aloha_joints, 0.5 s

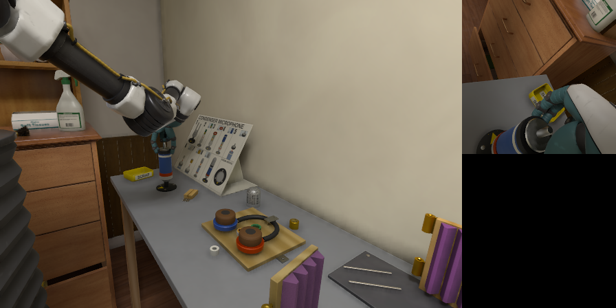R joints 32 42 67 70 -90 -67, 494 -461 158, 0 -1 -100, 56 83 0, 48, tips 15 14 125, 24 77 126, 6 77 125, -10 41 66, -21 40 59. Torso joints 442. Base. Camera -488 -397 402, 91 -32 -26, -32 -95 2
[0.565, 0.726, 1.167, 1.215, -1.576, -1.170, 0.50, 0.015, 0.014, 0.125, 0.024, 0.077, 0.126, 0.006, 0.077, 0.125, -0.010, 0.041, 0.066, -0.021, 0.040, 0.059, 0.442, 0.000, 0.000, 0.000]

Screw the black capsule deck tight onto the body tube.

[0.248, 0.787, 1.563, 0.969, -1.200, -0.311, 0.32, 0.016, 0.028, 0.123, 0.023, 0.070, 0.125, 0.006, 0.071, 0.124, -0.010, 0.041, 0.063, -0.021, 0.040, 0.057, 0.442, 0.000, 0.000, 0.000]
